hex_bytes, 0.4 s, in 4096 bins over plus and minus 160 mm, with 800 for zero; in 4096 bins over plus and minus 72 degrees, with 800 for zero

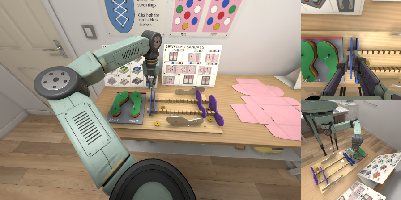R 3 369 486, 0 100 -1, 100 0 -5, 13. Base. Head 3 45. Camera 497, 0 71 71, 100 0 0

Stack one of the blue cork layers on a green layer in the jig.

82482086A800800800E53800800800800800
